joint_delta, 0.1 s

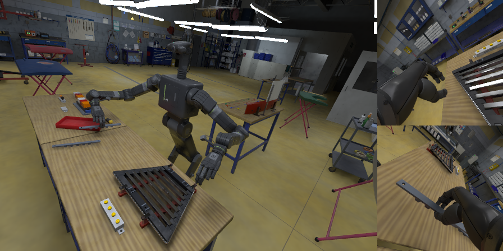R joints 30 51 -23 85 97 -85 -72, 429 -304 953, 2 12 -99, 10 99 12, 17, tips 15 36 125, 23 68 127, 3 67 126, -10 40 66, -21 39 60. L joints -42 47 54 118 57 -48 8, 332 565 1043, 36 9 -93, -90 -24 -37, 23, tips 16 -28 125, 24 -65 126, 6 -65 125, -10 -40 66, -22 -39 60. Torso joints 391. Base. Camera 852 894 1587, -68 -60 -43, -70 70 15

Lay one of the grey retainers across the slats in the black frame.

R509504503508506491513485t500509497i500497499m500495498r500500499l500500499 L500500500500500500500499t500501500i500500500m500500500l500500500 B500500500
